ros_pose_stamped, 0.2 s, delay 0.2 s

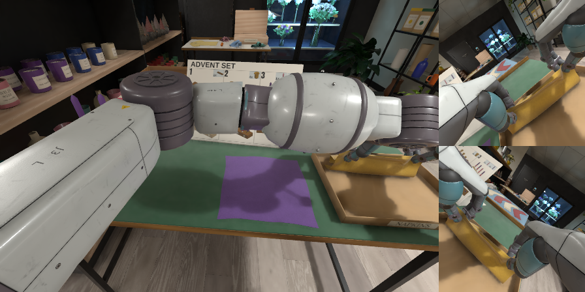R 737 -538 80, 21 0 -98, 96 18 20, 0, tips 22 52 151, 31 68 153, 6 66 153. L 739 -352 71, 18 0 -98, -97 17 -18, 0, tips 21 -52 151, 29 -70 154, 7 -67 152. Base. Head 4 37. Camera 264 6 445, 80 6 -60, 7 -100 0
right_pose: {position: {x: 0.7369, y: -0.5378, z: 0.0797}, orientation: {x: 0.638, y: 0.763, z: 0.067, w: 0.080}}
right_gripper: {position: 0.0000}
right_thumb: {thumb_x: 0.0223, thumb_y: 0.0516, thumb_z: 0.1513}
right_index: {index_x: 0.0307, index_y: 0.0680, index_z: 0.1534}
right_middle: {middle_x: 0.0061, middle_y: 0.0662, middle_z: 0.1531}
left_pose: {position: {x: 0.7386, y: -0.3518, z: 0.0712}, orientation: {x: -0.640, y: 0.763, z: -0.059, w: 0.071}}
left_gripper: {position: 0.0000}
left_thumb: {thumb_x: 0.0214, thumb_y: -0.0517, thumb_z: 0.1513}
left_index: {index_x: 0.0293, index_y: -0.0699, index_z: 0.1539}
left_middle: {middle_x: 0.0066, middle_y: -0.0670, middle_z: 0.1525}
base: {forward: 0.0000, left: 0.0000, turn_left: 0.000}
head: {pan: 0.069, tilt: 0.647}

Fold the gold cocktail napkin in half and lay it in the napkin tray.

right_pose: {position: {x: 0.7181, y: -0.5378, z: 0.0621}, orientation: {x: 0.636, y: 0.759, z: 0.090, w: 0.106}}
right_thumb: {thumb_x: 0.0246, thumb_y: 0.0714, thumb_z: 0.1431}
right_index: {index_x: 0.0295, index_y: 0.0545, index_z: 0.1475}
right_middle: {middle_x: 0.0065, middle_y: 0.0603, middle_z: 0.1502}
left_pose: {position: {x: 0.7225, y: -0.3519, z: 0.0552}, orientation: {x: -0.637, y: 0.760, z: -0.081, w: 0.100}}
left_thumb: {thumb_x: 0.0238, thumb_y: -0.0704, thumb_z: 0.1436}
left_index: {index_x: 0.0289, index_y: -0.0552, index_z: 0.1479}
left_middle: {middle_x: 0.0063, middle_y: -0.0630, middle_z: 0.1505}
base: {forward: 0.0000, left: 0.0002, turn_left: 0.000}
head: {pan: 0.070, tilt: 0.646}
